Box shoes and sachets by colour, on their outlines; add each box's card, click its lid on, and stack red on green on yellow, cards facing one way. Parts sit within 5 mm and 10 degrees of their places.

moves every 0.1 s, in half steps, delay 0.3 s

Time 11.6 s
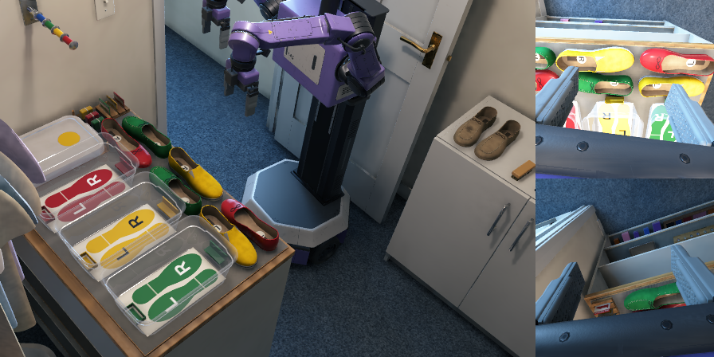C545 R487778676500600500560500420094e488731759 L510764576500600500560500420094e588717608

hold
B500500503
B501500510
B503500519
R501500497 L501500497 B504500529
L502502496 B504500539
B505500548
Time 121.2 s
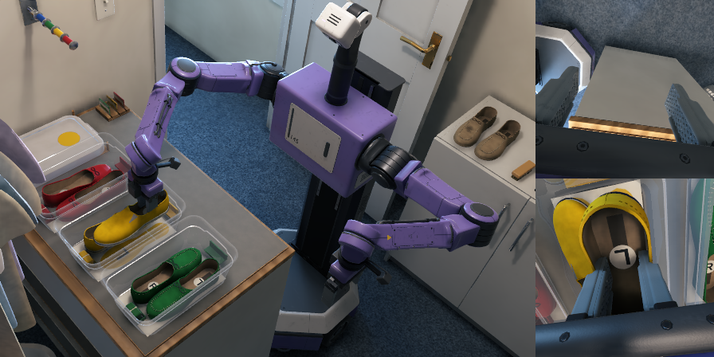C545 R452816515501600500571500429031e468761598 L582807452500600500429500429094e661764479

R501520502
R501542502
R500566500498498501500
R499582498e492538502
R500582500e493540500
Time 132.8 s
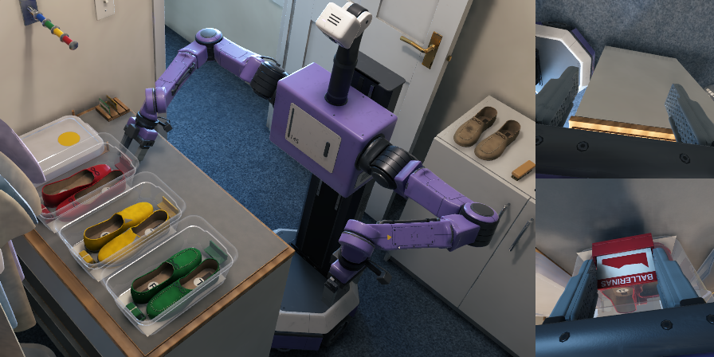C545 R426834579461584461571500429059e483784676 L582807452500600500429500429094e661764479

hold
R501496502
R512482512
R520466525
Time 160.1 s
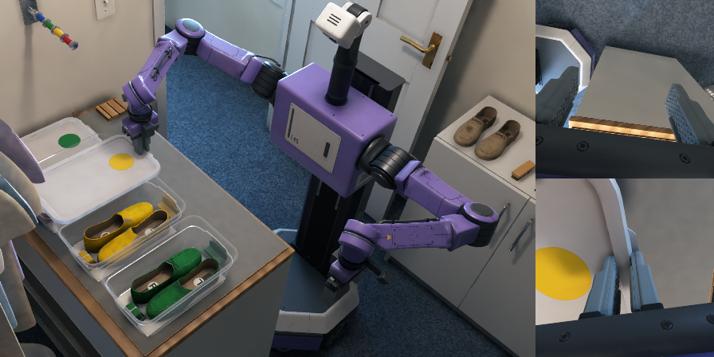C545 R443809564499600500571501571016e466758645 L582807452500600500429500429094e661764479

R562516422
R552512435
R533508459
R516504481
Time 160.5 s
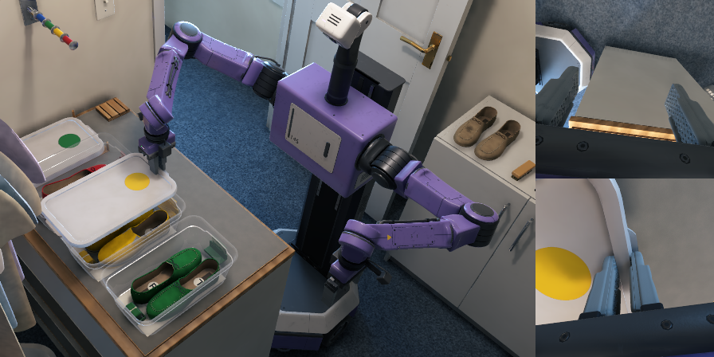C545 R457811548499600500570501571016e465753631 L582807452500600500429500429094e661764479

hold
hold
R500500500498500501500
hold
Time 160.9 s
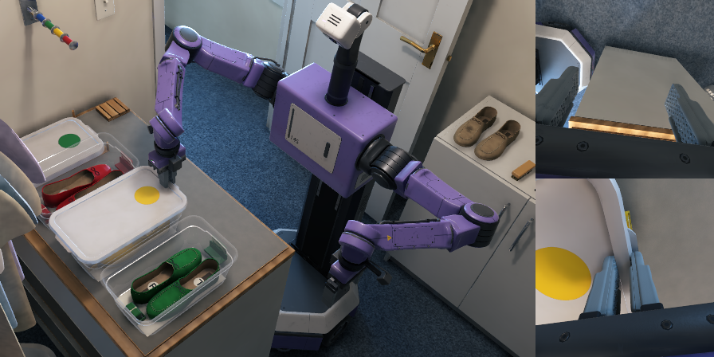C545 R464813539499600500570501571016e466751623 L582808452500600500429500429094e661764479

hold
R501504502502500499500
R499510503503500498500
R499514503505500497500
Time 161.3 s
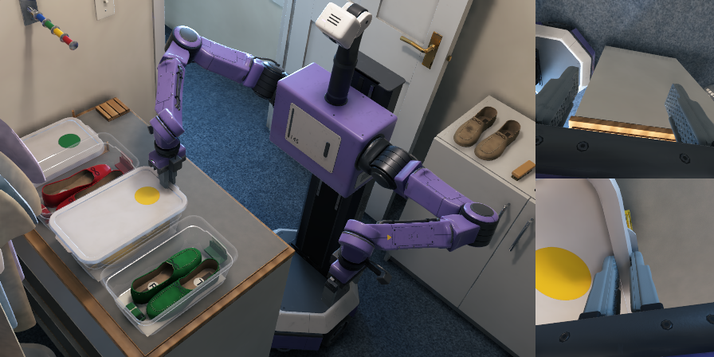C545 R464813539499600499570501571016e466751623 L582807452500600500429500429094e661764479

R500512500
hold
R501502502500498500500
R501500502500500500500
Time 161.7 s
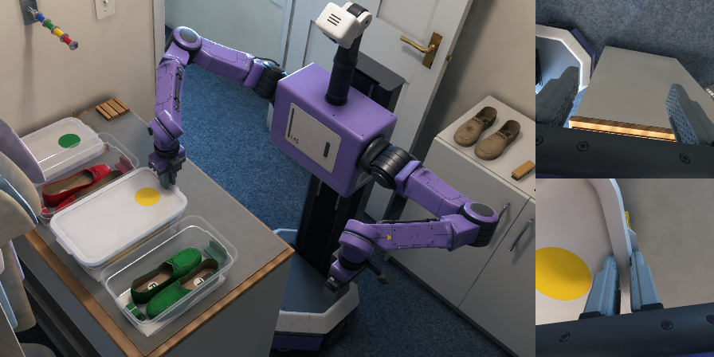C545 R464815539501600501570499571016e466751622 L582807452500600500429500429094e661764479

R502500503500502500500
R501504502498502501500
R504506502497500502500
R501508502
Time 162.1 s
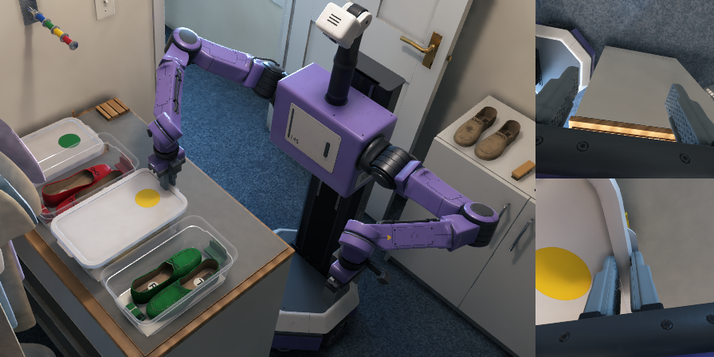C545 R464816539501600502570498571016e466751622 L582807452500600500429500429094e661764479

R501506502497500502500
hold
hold
hold
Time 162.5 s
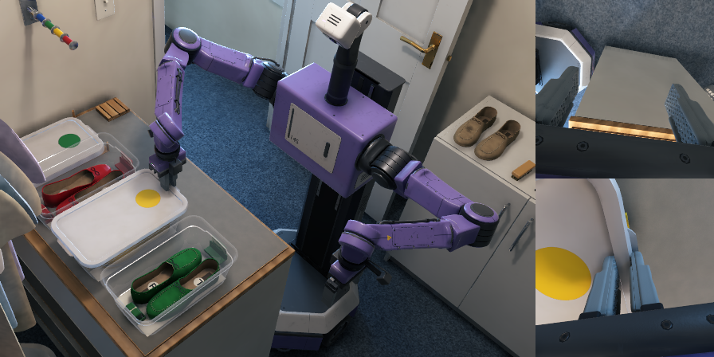C545 R464817539500600501571499571016e465752622 L582807452500600500429500429094e661764479

R500498500500500500510
hold
hold
R500496500
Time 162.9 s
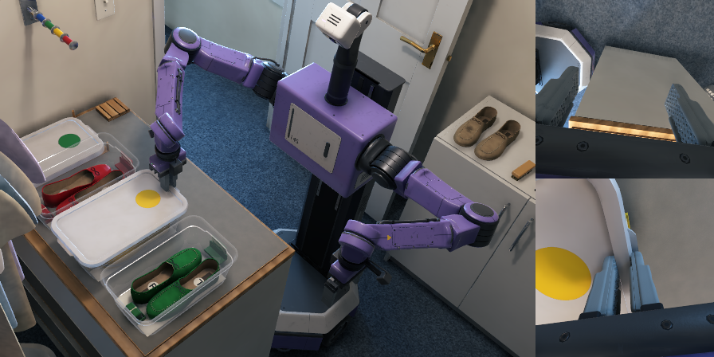C545 R464817539500600500571500571016e465752623 L582807452500600500429500429094e661764479

R496484498e501500497
R488472488500500500474e503496489
R466474464e503498463
R442482440e505502436
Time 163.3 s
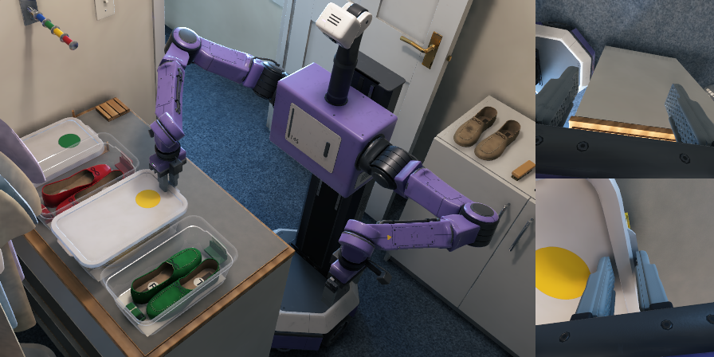C545 R464817539500600500571500571026e465752623 L582807452500600500429500429094e661764479

R423492421e508510413
R415494411e513518398
R414498410e521526389
R415504411e530536381
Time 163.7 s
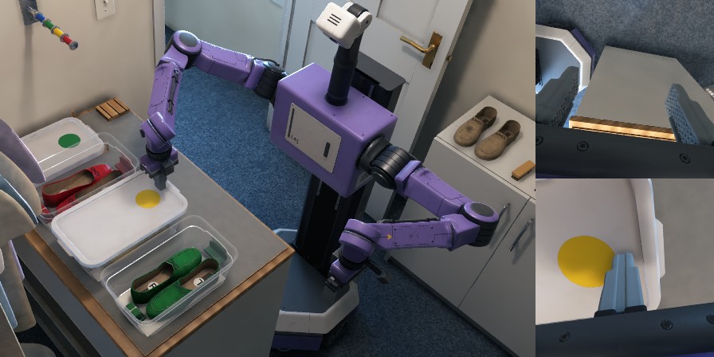C545 R457812532500600500571500571000e466752617 L582807453500600500429500429094e661764479

R429518426
R444528443
R467532469
R484528486
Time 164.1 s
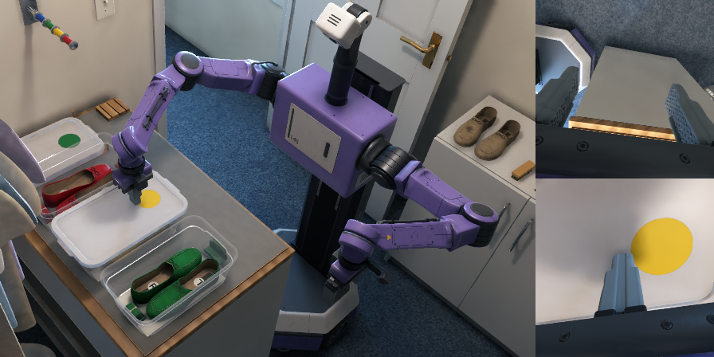C545 R442812517501600501571499571000e469756598 L582807452500600500429500429094e661764479

R495524496
R497520499
R498524501
R498532501502500499500
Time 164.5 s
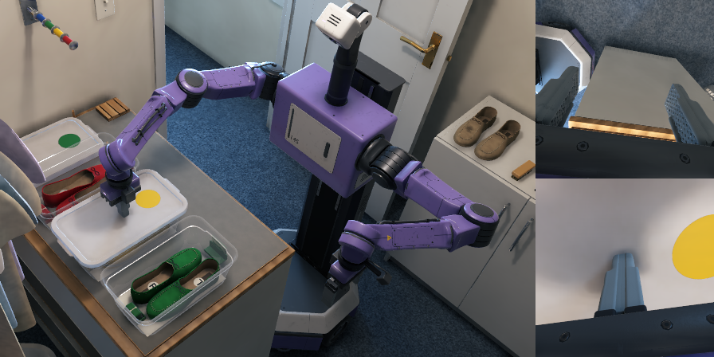C545 R436817511500600500571500571000e474762586 L582807452500600500429500429094e661764479

R498538501
R498544501
hold
hold
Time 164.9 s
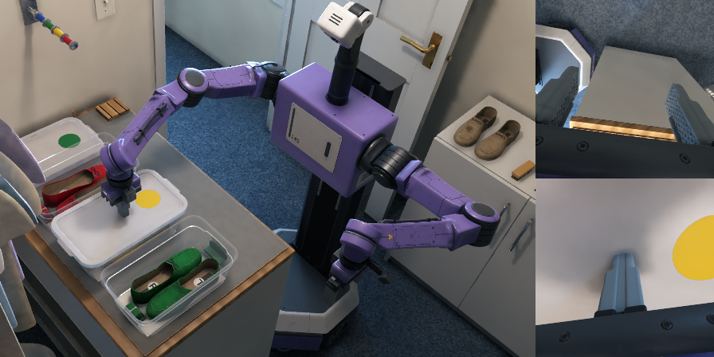C545 R436817511499600499571501571000e473762586 L583807453500600500429500429094e661764479

hold
R500514500503500498500
R499486506502500499500
R496456528500500500500
R492430559498500501530e473460575
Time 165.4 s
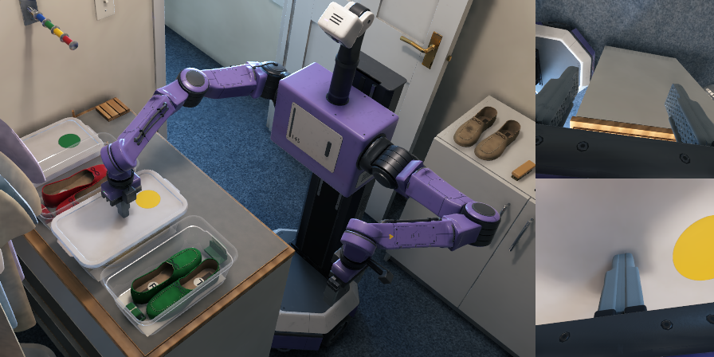C545 R436818511499600499571502571000e473762586 L583807453500600500429500429094e661764479

R489440596
R483470618
R476494630
R473504632
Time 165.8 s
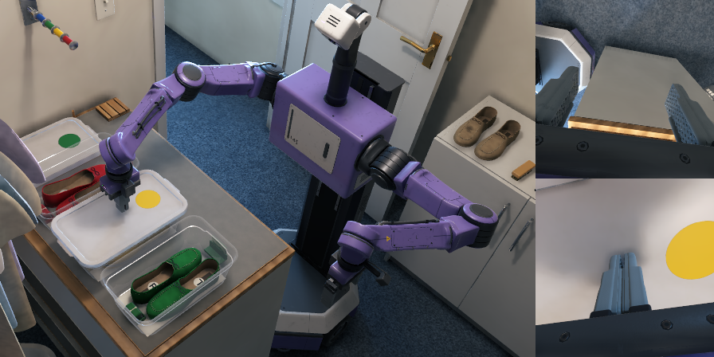C545 R435812515499600499571502571018e471758593 L582808452500600500429500429094e661764479

R474504633e483508625
R477502634e491516623
R476500637e498520616
R475502635e507522611
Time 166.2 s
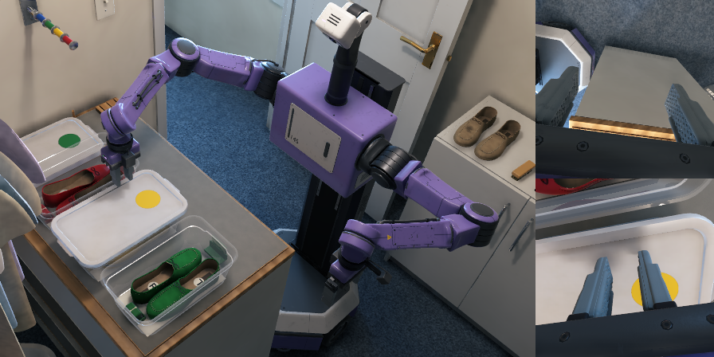C545 R432808537498600498571503571030e465754615 L582807452500600500429500429094e661764479

R475504635503500498500e514530607
R474504633
R472504634
R469504634
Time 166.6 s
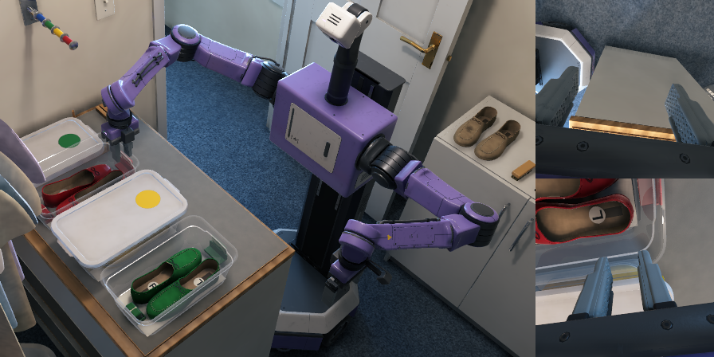C545 R428808561499600498571502571030e465757637 L582807452500600500429500429094e661764479

R460508630
R450514625
R435522615
R422528606
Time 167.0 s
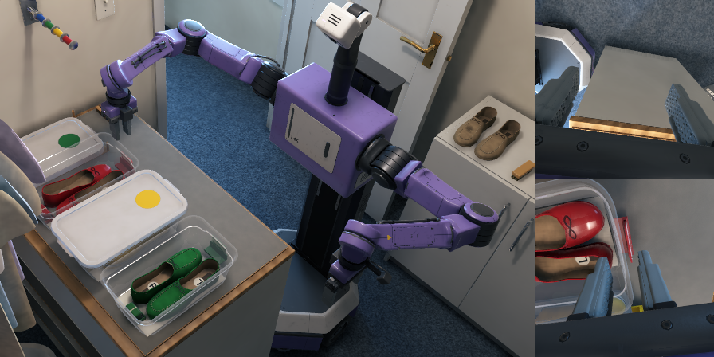C545 R423809584499600499571502571030e469764655 L582807452500600500429500429094e661764479

R409534593502500499500
R402540581
R399556564
R404570547503500501500
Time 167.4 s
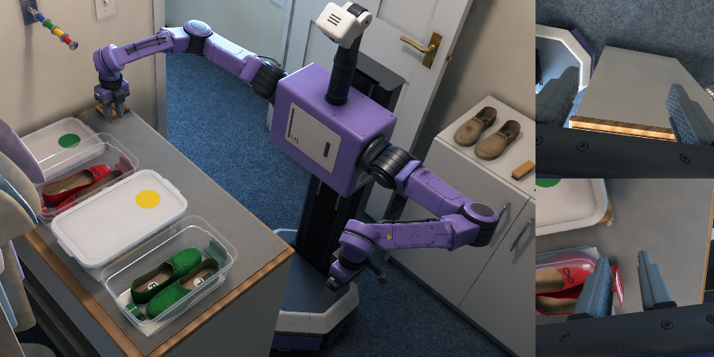C545 R412812605499600499571501571030e472770663 L582807452500600500429500429094e661764479

R425574523e471510441
R447566505e475516447
R471546494e487510468
Re492504484
